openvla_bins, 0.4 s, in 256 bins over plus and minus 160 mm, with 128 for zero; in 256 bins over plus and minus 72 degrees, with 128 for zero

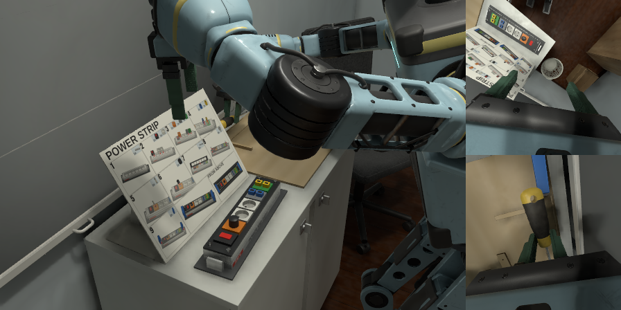R -3 -127 1529, -8 89 46, -87 -29 40, 27. L -82 -99 766, 7 84 53, -11 54 -84, 99. Base. Camera 753, -2 -86 -51

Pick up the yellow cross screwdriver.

135 126 52 114 125 134 1 145 129 167 133 111 104 202 128 128 128
